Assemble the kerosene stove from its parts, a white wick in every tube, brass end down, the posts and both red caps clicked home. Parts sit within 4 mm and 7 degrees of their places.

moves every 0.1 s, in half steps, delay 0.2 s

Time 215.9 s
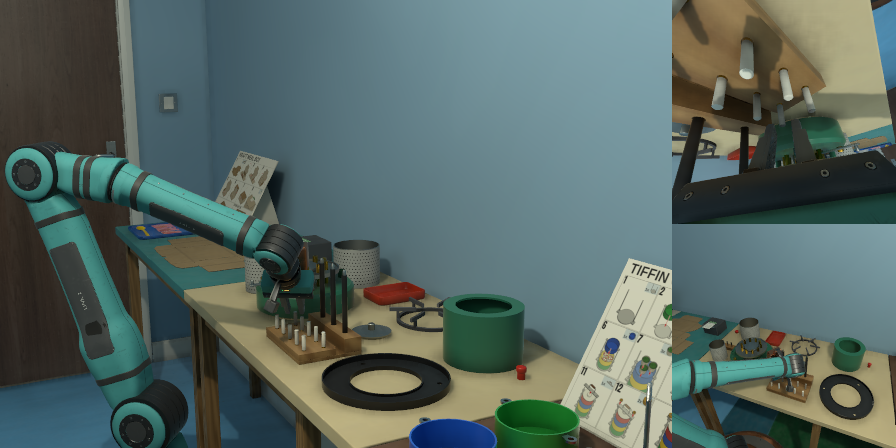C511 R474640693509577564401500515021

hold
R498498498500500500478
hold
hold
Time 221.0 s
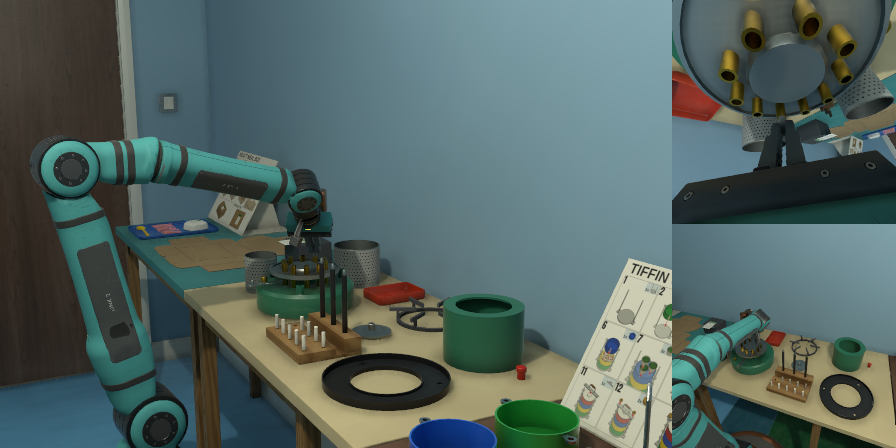C511 R484618759509577564401500515006

hold
R500496498
R500482500
R498464498
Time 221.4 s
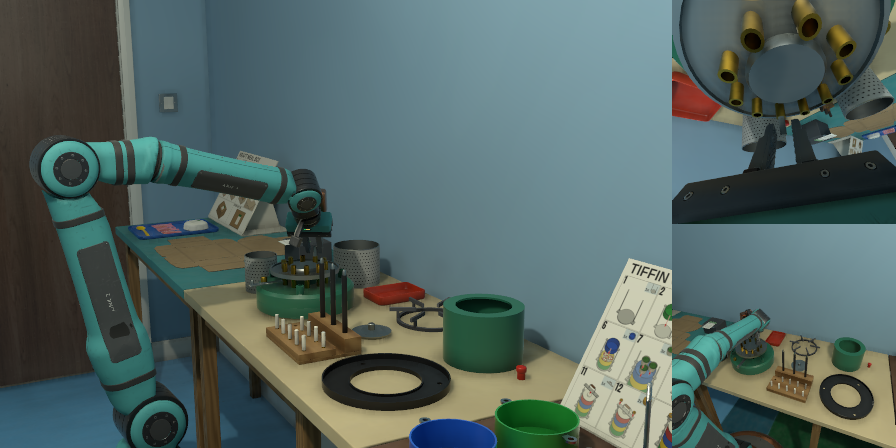C511 R484619759509577563401500515021

R494442489
R490430471500498500500
R481438436500494500500
R472458405500492500500
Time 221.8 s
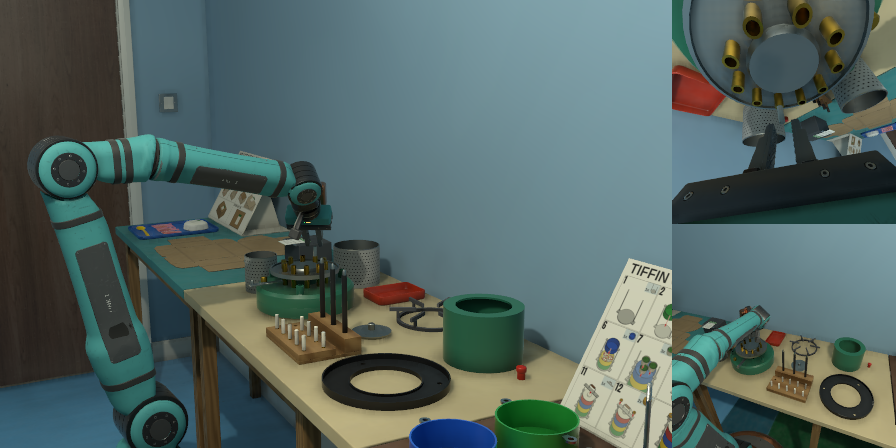C511 R484612758509577563401500515021

R464482380500490500500
R460502368500490500500
R459518366500488500500
R459526365500488500500
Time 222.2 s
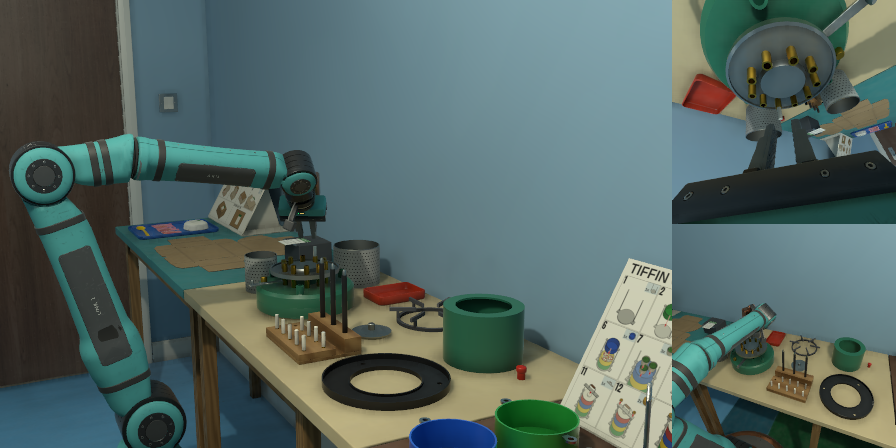C511 R479606742507576564401500510021

R460530365500488500500
R460532364498490500500
R461538365498490500500
R461546369498490500500
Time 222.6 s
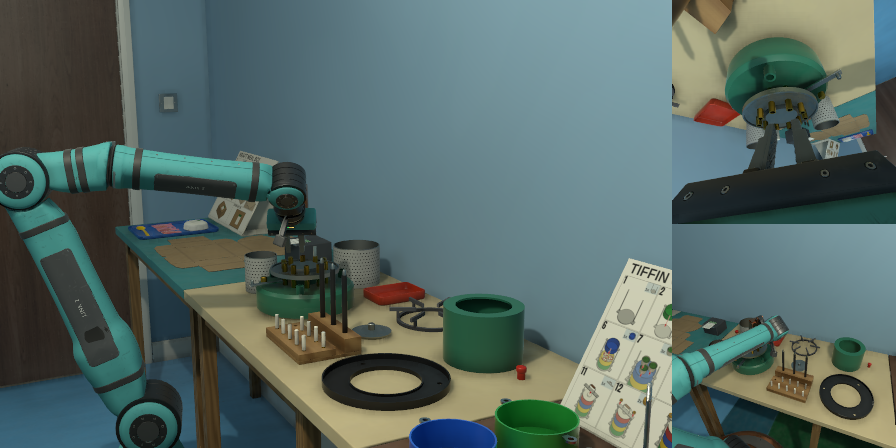C511 R473610720502576565400500503021

R464558378498490502500
R468568390498490502500
R475574416498492502500
R482574439
